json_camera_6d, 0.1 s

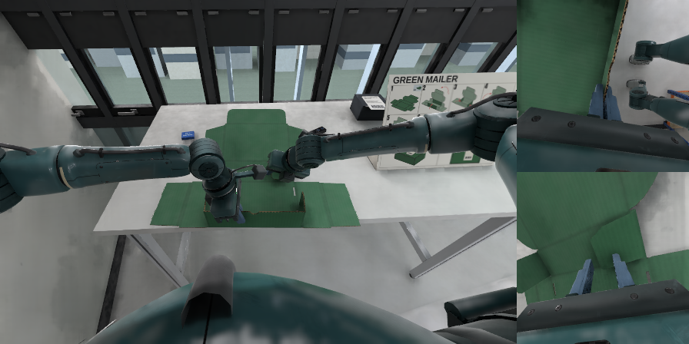R 54 3 653, -29 23 93, 94 25 23, 34. L -46 115 528, 24 67 70, -1 73 -69, 3. Base. Head -10 46. Camera 515, 0 -69 -72
{"right": {"position": [0.054, 0.003, 0.653], "rotation": [0.173, -0.941, 0.291, 0.941, 0.245, 0.233], "gripper": 0.034}, "left": {"position": [-0.046, 0.115, 0.528], "rotation": [0.970, -0.160, -0.183, -0.010, 0.725, -0.688], "gripper": 0.003}, "base": [0.000, 0.000, 0.000], "head": [-0.171, 0.807]}

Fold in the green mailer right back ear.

{"right": {"position": [0.054, -0.017, 0.623], "rotation": [0.174, -0.941, 0.291, 0.941, 0.247, 0.233], "gripper": 0.034}, "left": {"position": [-0.045, 0.116, 0.529], "rotation": [0.970, -0.157, -0.185, -0.015, 0.723, -0.691], "gripper": 0.000}, "base": [0.000, 0.000, 0.000], "head": [-0.171, 0.807]}
